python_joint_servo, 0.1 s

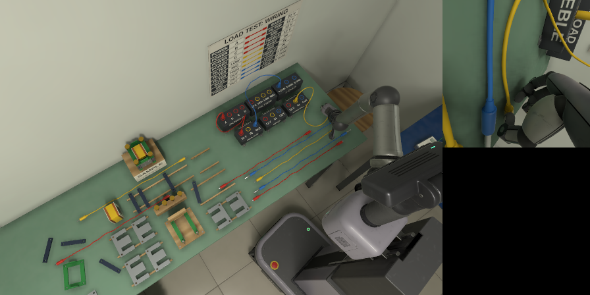R joints 117 45 -11 103 8 47 -77, 411 -489 5, -6 -72 -69, 99 2 -11, 11, tips 14 23 90, 15 56 91, 5 37 62, -8 34 55. Torso joints 796. Base. Camera 224 442 1329, 28 -28 -92, -68 -73 1
arm.servo_j([2.041, 0.788, -0.187, 1.803, 0.132, 0.826, -1.346])
arm.gripper.move(0.011)
arm.move_thumb(0.014, 0.023, 0.090)
arm.move_index(0.015, 0.056, 0.091)
arm.move_middle(0.005, 0.037, 0.062)
arm.move_ring(-0.008, 0.034, 0.055)
torso.move(0.796)
base.move(0.000, 0.000, 0.000)

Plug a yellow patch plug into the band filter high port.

arm.servo_j([2.003, 0.873, -0.138, 1.798, 0.001, 0.927, -1.266])
arm.move_thumb(0.015, 0.023, 0.090)
arm.move_middle(0.005, 0.037, 0.063)
